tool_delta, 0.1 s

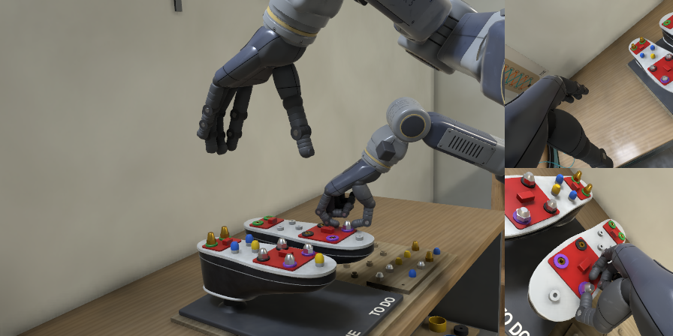R 158 332 968, 0 100 0, -94 0 35, 11, tips 17 29 106, 18 66 108, 6 43 74, -10 40 66, -21 39 59. L 8 101 619, 0 100 0, 77 0 -64, 96, tips 15 12 123, 21 -106 124, 4 -106 125, -13 -107 122, -28 -104 102. Base. Camera 482, -1 20 98, 100 6 0

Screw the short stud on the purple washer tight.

R500500500500500500495t500505500i500495500m500500500r500499500l500500499 L500500500500500500500 B500500500
